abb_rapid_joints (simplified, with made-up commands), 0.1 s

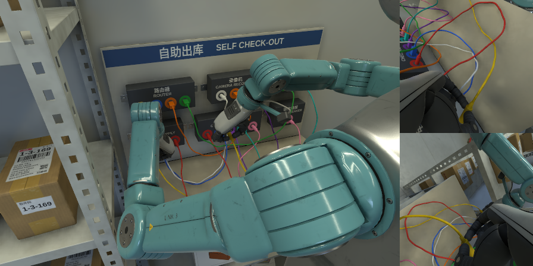R joints 90 -1 -80 97 56 -83 5, 449 110 229, 38 -29 -88, 18 95 -24, 1, tips 18 36 106, 18 58 108, 7 45 63. L joints 43 31 -18 92 42 -89 -77, 581 318 122, 42 45 -79, -15 89 43, 1, tips 18 -35 106, 18 -57 108, 7 -45 63. Torso joints 284. Base. Camera -62 400 625, 78 -30 -54, -38 -93 -2
T_ROB_R: MoveAbsJ [89.8,-0.5,-80.1,96.9,56.0,-82.6,5.0], v10, fine, tool0;
T_ROB_R: g_MoveTo 0.7;
T_ROB_R: Set_thumb [17.5,35.7,106.0];
T_ROB_R: Set_index [18.4,57.8,107.8];
T_ROB_R: Set_middle [6.6,45.0,62.6];
T_ROB_L: MoveAbsJ [43.5,30.9,-18.0,92.2,42.1,-89.0,-76.9], v10, fine, tool0;
T_ROB_L: g_MoveTo 1.0;
T_ROB_L: Set_thumb [17.6,-34.9,106.3];
T_ROB_L: Set_index [18.4,-57.1,107.8];
T_ROB_L: Set_middle [6.6,-44.7,62.8];
Set_torso [284.2];
Set_base [0.0,0.0,0.0];

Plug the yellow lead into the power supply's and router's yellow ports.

T_ROB_R: MoveAbsJ [92.1,-2.1,-80.7,91.2,60.1,-76.6,-1.8], v300, fine, tool0;
T_ROB_R: g_MoveTo 0.5;
T_ROB_R: Set_thumb [18.5,44.2,101.5];
T_ROB_R: Set_index [19.9,49.3,103.3];
T_ROB_R: Set_middle [6.6,44.8,63.2];
T_ROB_L: MoveAbsJ [45.6,31.5,-17.0,86.3,50.5,-89.7,-86.8], v300, fine, tool0;
T_ROB_L: g_MoveTo 0.0;
T_ROB_L: Set_thumb [18.1,-38.9,105.1];
T_ROB_L: Set_index [19.4,-53.1,105.8];
T_ROB_L: Set_middle [6.6,-44.7,62.7];
Set_torso [285.7];
Set_base [0.1,0.0,0.0];
